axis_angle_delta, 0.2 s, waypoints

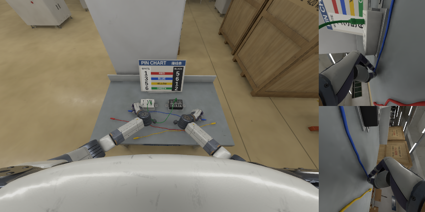R 467 -309 18, -10 -74 -67, 97 -21 9, 0, tips 14 38 124, 17 51 125, 6 44 67, -10 40 60, -21 40 54. L 534 205 17, 15 73 -67, -99 11 -10, 0, tips 13 -36 125, 17 -52 126, 7 -43 72, -9 -40 65, -21 -39 59. Base. Head 0 58. Camera 120 0 750, 53 0 -85, 0 -100 0

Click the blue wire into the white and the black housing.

right position: 0.0 0.1 1.3; rotation: 0.51 -0.79 0.34 0.1; thumb: 0.2 0.5 -0.1; index: 0.1 -0.6 -0.2; middle: 0.0 0.0 -0.1; ring: 0.0 0.1 -0.1; little: 0.0 0.0 -0.1
left position: -0.1 -0.2 1.3; rotation: -0.59 0.68 0.44 0.1; thumb: 0.3 -0.7 -0.2; index: 0.1 0.5 -0.2; middle: 0.0 0.0 -0.3; ring: 0.0 0.0 -0.3; little: 0.1 0.0 -0.2
base: 0.0 0.0 0.0
head: -0.1 -0.1
